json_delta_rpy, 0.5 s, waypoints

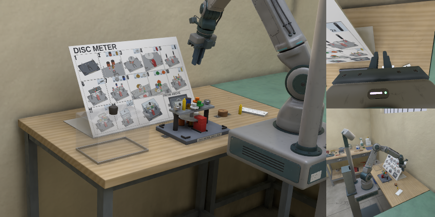R 605 -37 201, 26 0 -96, 1 -100 0, 13. Base. Camera -815 1323 631, 73 -61 -31, -63 -77 5

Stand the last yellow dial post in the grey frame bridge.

{"arm": {"position": {"x": -82.8, "y": -59.8, "z": -23.0}, "rotation": {"roll": -0.3, "pitch": 11.0, "yaw": 17.3}}}
